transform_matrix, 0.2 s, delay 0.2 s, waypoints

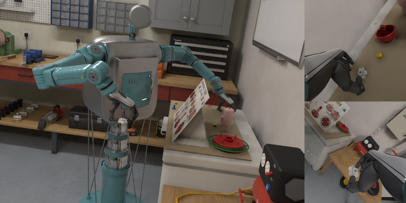R 471 -357 227, 0 0 -100, 59 81 0, 19, tips 17 22 106, 17 69 108, 7 43 68. L 271 672 32, 0 1 -100, -92 -39 -1, 31, tips 16 -16 107, 16 -79 108, 6 -44 74. Base. Camera 1366 -1091 682, -68 67 -29, 67 73 10
right matrix: -0.806 0.592 0.001 0.471 0.592 0.806 -0.003 -0.357 -0.003 -0.002 -1.000 0.227; gripper: 0.019; thumb: 0.017 0.022 0.106; index: 0.017 0.069 0.108; middle: 0.007 0.043 0.068
left matrix: 0.388 -0.922 0.004 0.271 -0.922 -0.388 0.005 0.672 -0.003 -0.006 -1.000 0.032; gripper: 0.031; thumb: 0.016 -0.016 0.107; index: 0.016 -0.079 0.108; middle: 0.006 -0.044 0.074
base: 0.000 0.000 0.000

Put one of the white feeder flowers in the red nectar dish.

right matrix: -0.806 0.592 0.001 0.471 0.592 0.806 -0.003 -0.356 -0.003 -0.002 -1.000 0.226; gripper: 0.016; index: 0.018 0.067 0.107; middle: 0.007 0.044 0.068
left matrix: 0.391 -0.920 0.005 0.270 -0.920 -0.391 0.006 0.669 -0.003 -0.007 -1.000 0.011; gripper: 0.030; thumb: 0.015 -0.015 0.107; middle: 0.006 -0.043 0.073
